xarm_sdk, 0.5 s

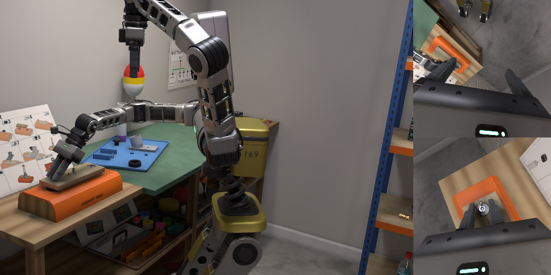R 580 -27 117, 46 41 -79, 66 -75 0, 30. L 308 147 514, 0 0 -100, 0 100 0, 110. Base. Camera 241 1430 696, -11 -95 -28, -99 10 7
right.set_servo_cartesian([579.7, -27.1, 116.6, 179.9, -38.0, 41.3])
right.set_gripper_position(229)
left.set_servo_cartesian([307.6, 147.4, 514.4, -179.8, 0.0, 180.0])
left.set_gripper_position(850)
base.move(0.0, 0.0, 0.0)

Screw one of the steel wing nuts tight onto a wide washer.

right.set_servo_cartesian([580.8, -25.8, 116.6, 181.2, -32.0, 36.0])
right.set_gripper_position(234)
left.set_servo_cartesian([307.9, 147.4, 514.1, -179.8, 0.0, 180.0])
base.move(-0.2, 0.0, 0.0)
